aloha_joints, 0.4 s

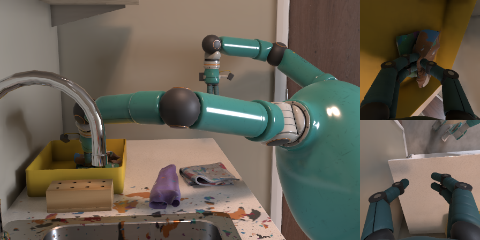R joints 138 52 -83 90 117 -96 -64, 488 -55 148, 0 0 -100, -68 74 0, 45, tips 0 -32 146, 12 31 146, -12 30 146. L joints 90 105 -73 84 -39 53 -57, 576 450 50, 49 -48 -73, 52 -51 68, 0, tips 0 8 144, 12 -9 146, -12 -8 146. Torso joints 393. Base. Camera -451 1310 412, 61 -77 -18, -78 -62 -1
[1.577, 1.829, -1.278, 1.470, -0.685, 0.927, -0.993, 0.00, 0.000, 0.008, 0.144, 0.012, -0.009, 0.146, -0.012, -0.008, 0.146, 2.406, 0.900, -1.441, 1.566, 2.036, -1.670, -1.113, 0.36, 0.000, -0.032, 0.146, 0.012, 0.031, 0.146, -0.012, 0.030, 0.146, 0.393, 0.000, 0.000, 0.000]

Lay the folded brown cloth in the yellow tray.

[1.574, 1.830, -1.279, 1.469, -0.682, 0.926, -0.998, 0.00, 0.000, 0.001, 0.140, 0.012, -0.004, 0.144, -0.012, -0.002, 0.144, 2.406, 0.900, -1.441, 1.566, 2.036, -1.670, -1.113, 0.36, 0.000, -0.032, 0.146, 0.012, 0.031, 0.146, -0.012, 0.031, 0.146, 0.393, 0.000, 0.000, 0.000]
